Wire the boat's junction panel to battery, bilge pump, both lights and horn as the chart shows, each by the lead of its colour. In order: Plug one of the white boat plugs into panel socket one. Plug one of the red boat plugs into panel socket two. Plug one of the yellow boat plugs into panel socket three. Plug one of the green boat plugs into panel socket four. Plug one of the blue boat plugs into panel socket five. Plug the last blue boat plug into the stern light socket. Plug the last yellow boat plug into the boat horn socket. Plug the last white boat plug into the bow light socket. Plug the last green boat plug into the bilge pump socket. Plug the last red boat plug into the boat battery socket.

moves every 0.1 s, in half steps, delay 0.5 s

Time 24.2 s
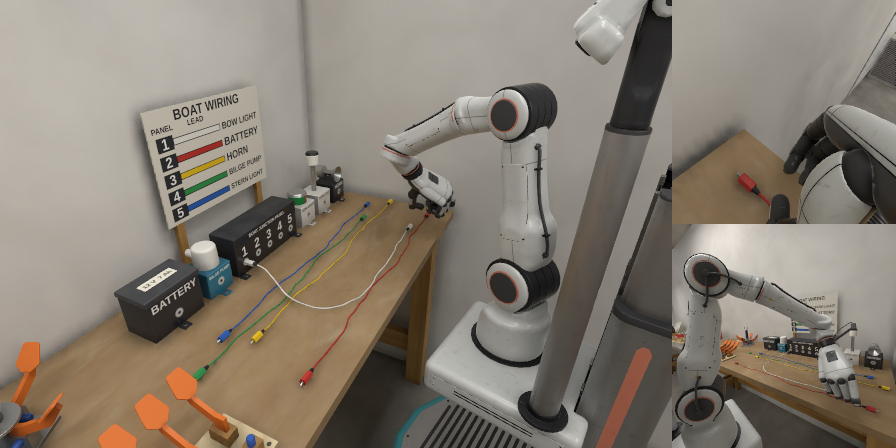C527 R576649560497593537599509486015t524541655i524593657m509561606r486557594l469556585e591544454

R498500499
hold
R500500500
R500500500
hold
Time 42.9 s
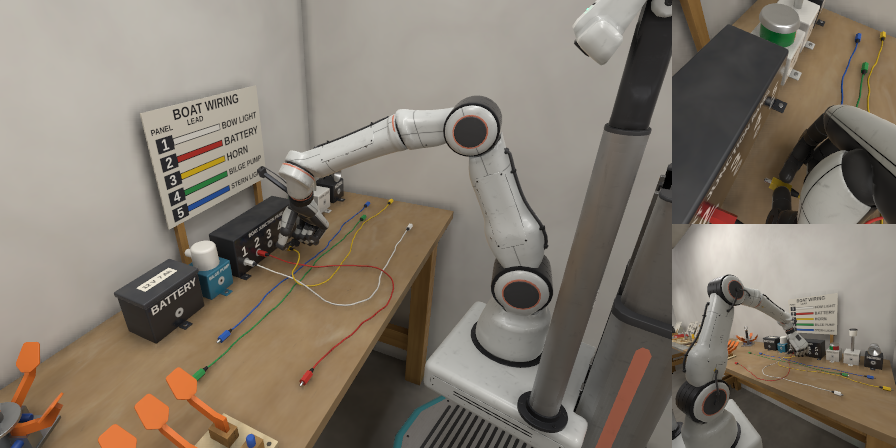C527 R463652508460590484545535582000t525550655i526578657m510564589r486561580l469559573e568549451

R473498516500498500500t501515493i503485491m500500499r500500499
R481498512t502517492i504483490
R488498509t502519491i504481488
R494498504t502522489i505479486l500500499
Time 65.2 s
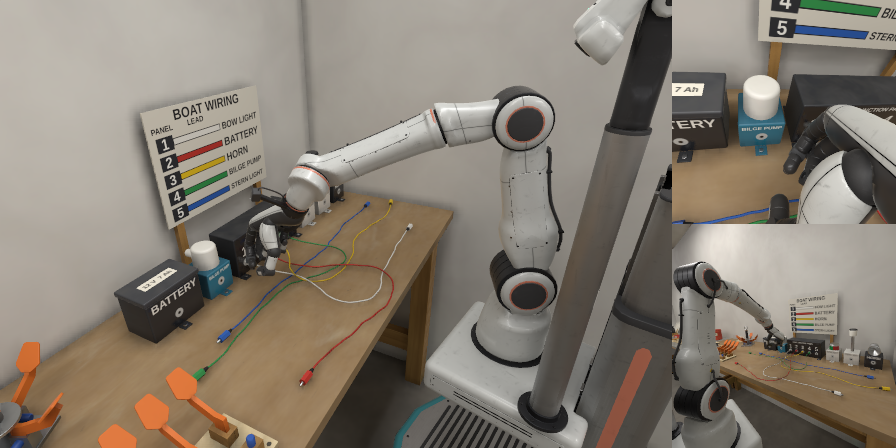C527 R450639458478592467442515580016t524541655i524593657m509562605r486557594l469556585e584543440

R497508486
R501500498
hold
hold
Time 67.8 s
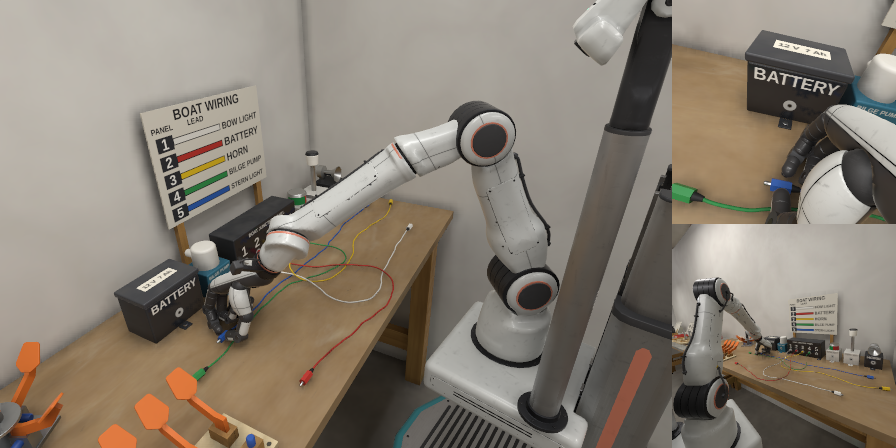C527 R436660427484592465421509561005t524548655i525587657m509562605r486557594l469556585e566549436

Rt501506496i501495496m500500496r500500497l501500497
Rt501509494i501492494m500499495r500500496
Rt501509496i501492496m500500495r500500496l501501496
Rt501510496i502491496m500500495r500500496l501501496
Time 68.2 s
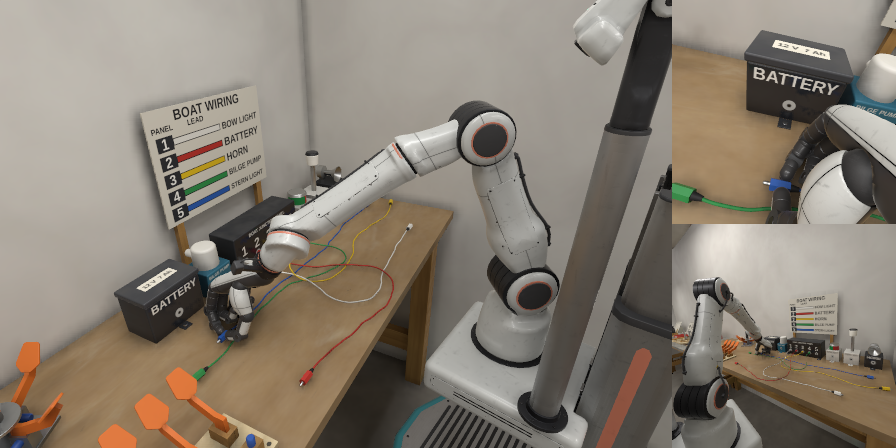C527 R436660427483592465421509561001t525549655i526581657m509562605r486557594l469556585e566549436

Rt500506498i501494498m500500496r500500496
R503486503t500504498i500496499m500500496r500501496l500501497
R505472508m500500496r500501496l500501497
R512452519498506499500m500500496r500501496l500501497
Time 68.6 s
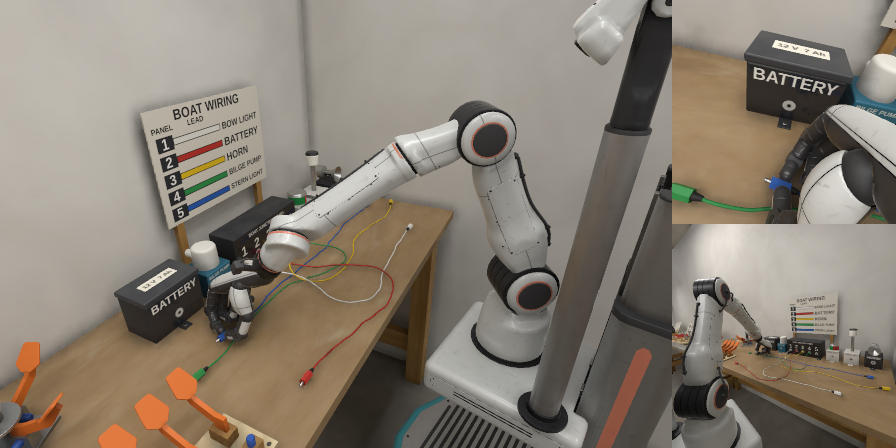C527 R436660427483592465421509561000t525551654i526579656m509562602r486557591l470556582e566549436

R520442533497516497500m500500496r500501496l500501497
R529438555497524497500t500505498i501496498m500501496l500501497
R539444574495528496500i501495497r499502498l500501497
R547456587493532495500t500507497i501494497m500502498r499502498
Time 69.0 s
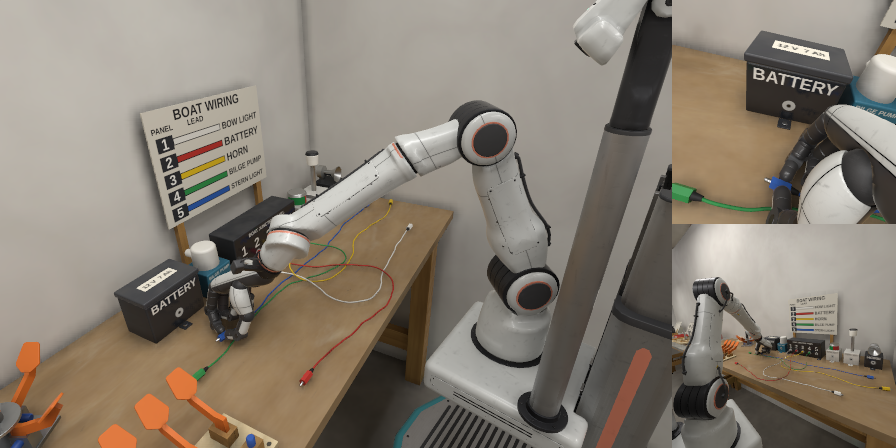C527 R436659427484592465421509561000t525551655i526579656m509562596r486557586l470557578e567548436

R549468593494536493500t500508496i501493496
R549478594494536493500t501509496i502492496r500502499
R547484592494536493500t501510495i502491495
R548490590494536493500
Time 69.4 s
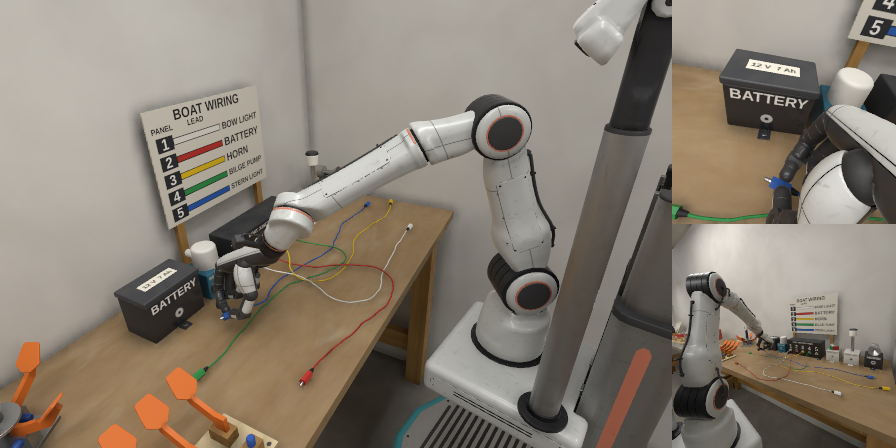C527 R439649432482592465427511567000t525551654i526579657m510562591r486558582l469559574e574546438

R548494590494538493500t501511495i502490495
R546496589496538494500
R545500587496536494500
R546500589494536493500
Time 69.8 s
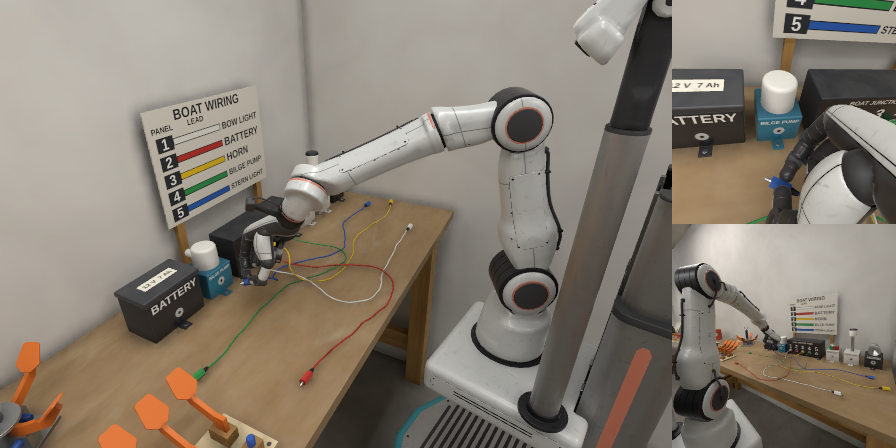C527 R448641451476591466446516582000t525551654i526579656m510564589r486560580l469559572e584543439

R546502589494538493500
R545502591496538494500
R545504593496538492500
R546506596495538492500
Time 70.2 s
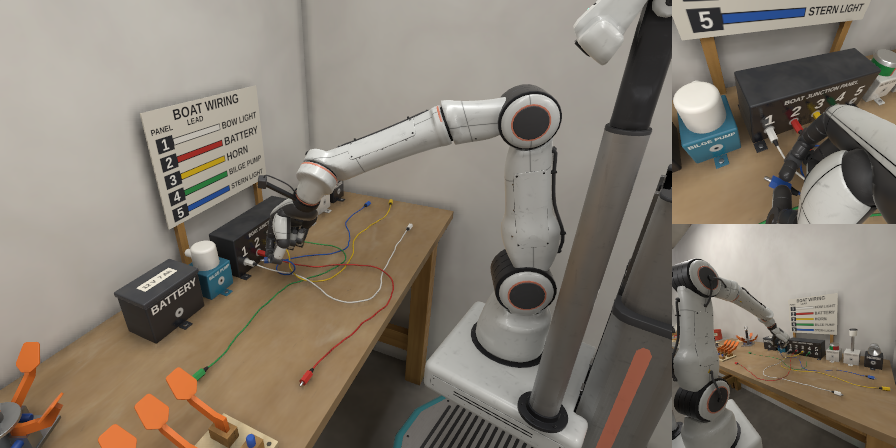C527 R459639473469590469474524594000t525551654i527579657m510564589r486561579l469559572e588543441

R543510597494536493500
R540516600496536494500
R536524598496534494500
R521536589498528495500
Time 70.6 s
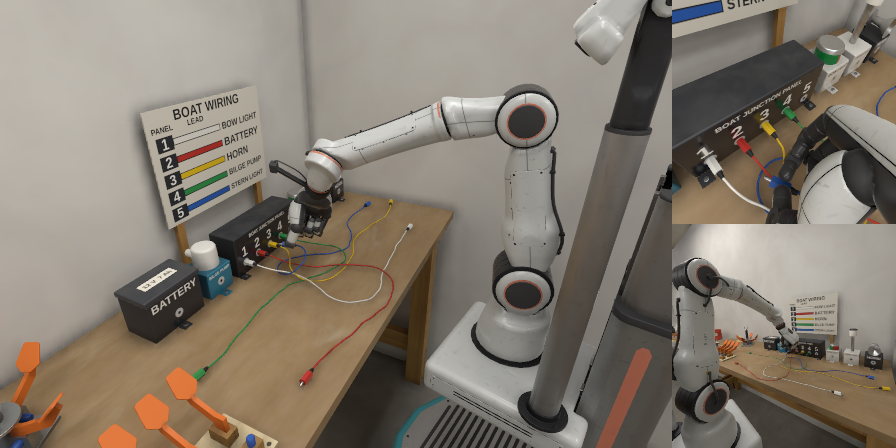C527 R468639493464589473501529596000t525552654i527579657m510564589r486561579l469559572e588543442

R503544573497522497500
R489542553499514497500
R483530534
R488512515
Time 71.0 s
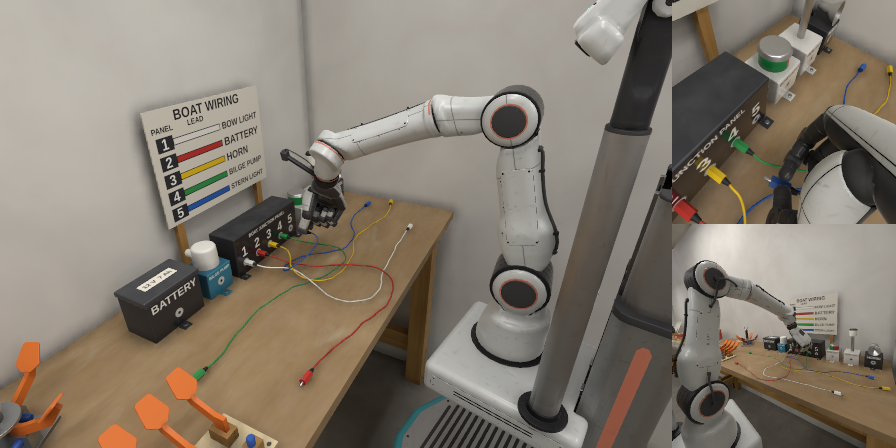C527 R477641514461590479528533590000t525552654i527579657m510564589r486561579l469559572e583544447

R497502503t501509496i501491495
Rt500507497i500492496
Rt500504499i500495498r499500499
hold
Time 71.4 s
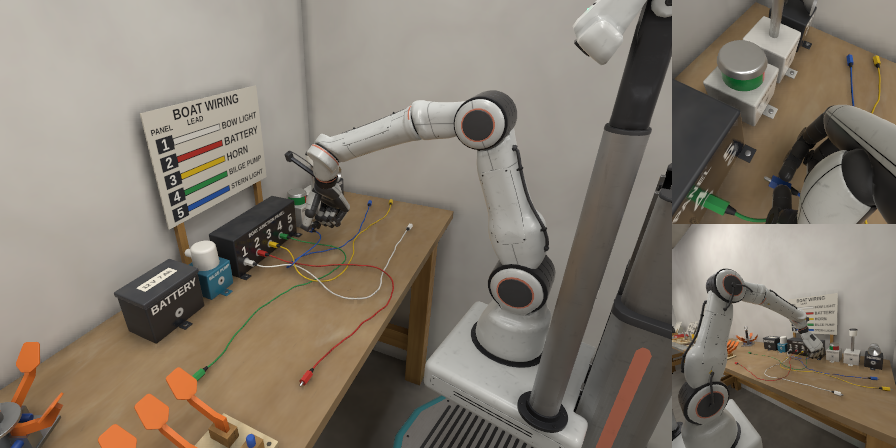C527 R478650530461590482543536583000t525552654i527579657m510564589r486561579l469559572e574548456

Rt501505498
hold
R503498499
hold
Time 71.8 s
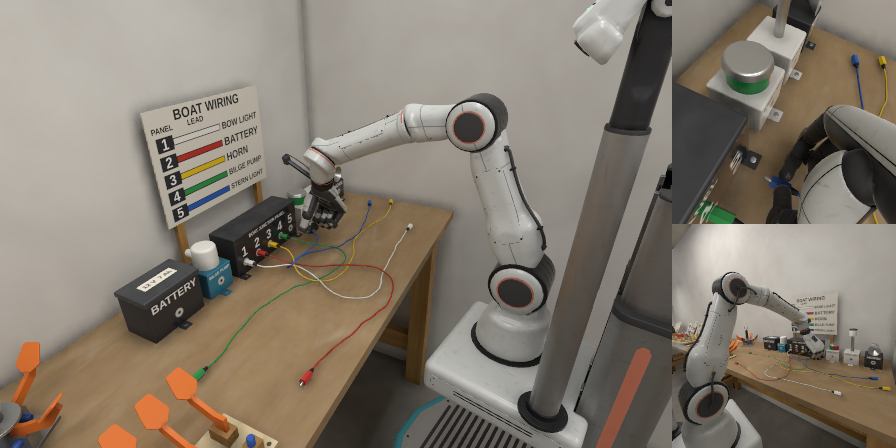C527 R476652532461590483544535583000t525551654i526579657m510564589r486561579l469559572e572549458

R503498499
hold
hold
R486498510t500508496i501493496m500499501r500500501l500500501
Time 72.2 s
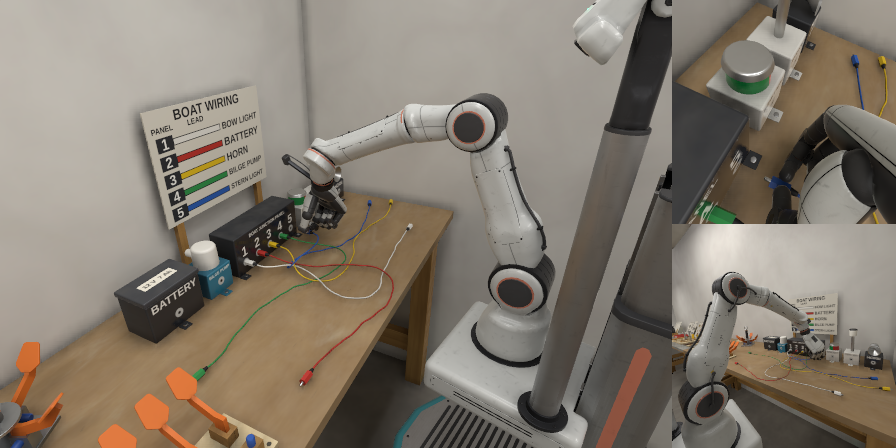C527 R476652532461590483544535583000t525551655i526579657m510564589r485561579l469559572e572549458

R470500517501498498500t501511495i502490494
R465502519i502489494
R470498517500498500500t502514494i503487493r500500499
R481496512t502516492i503485491m500501500
R489496507t502518490i503482489
R494498504t502520489i503480487l501500500
R495496502501502503500t502516491i502484490m500500499r500501499l501500499
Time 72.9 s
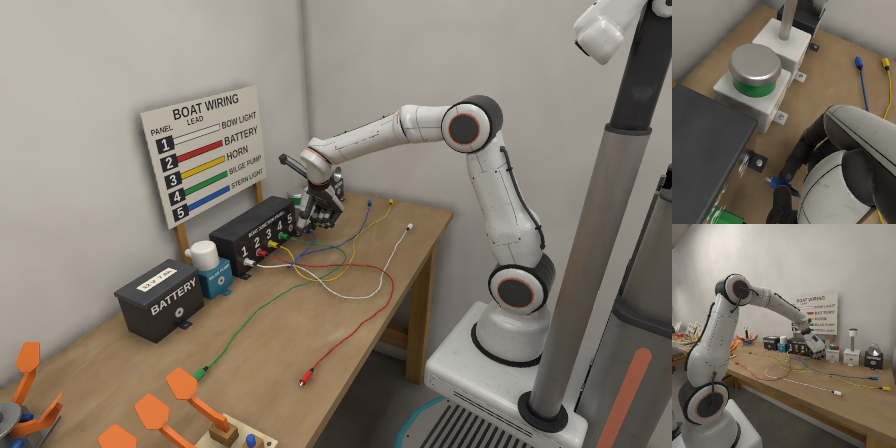C527 R474652534461591483544534583000t525551655i526579657m510564589r485561580l468559572e569551459

Rt502515492i502484491
R499496502500502500500t503518491i504482490
R497498501t503520489i504480487
Rt504523488i505478486
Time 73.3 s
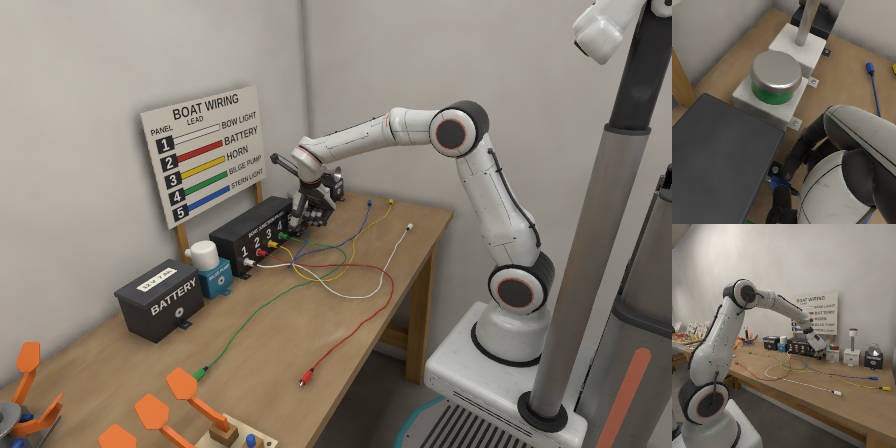C527 R468652537462591482543534583000t525552655i527579657m510564589r486561580l468559573e564553462

R497498501499502502500t504523487i505477485
R495496502499504502500
R492496504500506500500
R490496503
